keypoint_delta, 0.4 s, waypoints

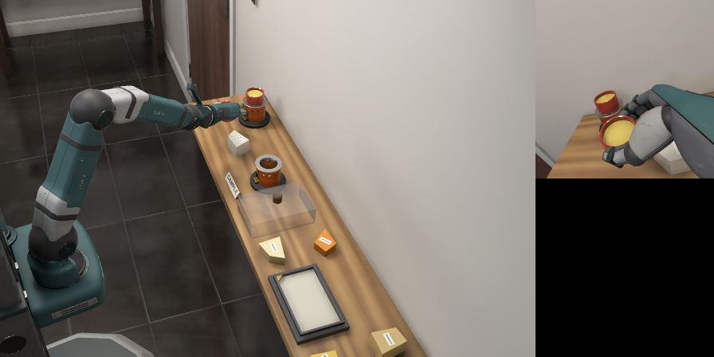R -84 1107 1567, -6 54 84, 100 0 7, 53, tips 15 11 125, 21 79 125, 4 80 125. Camera 1212, 3 67 75, 100 -4 0

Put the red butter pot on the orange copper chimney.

R552474374556502510526502484t501513499i500491499m500495500
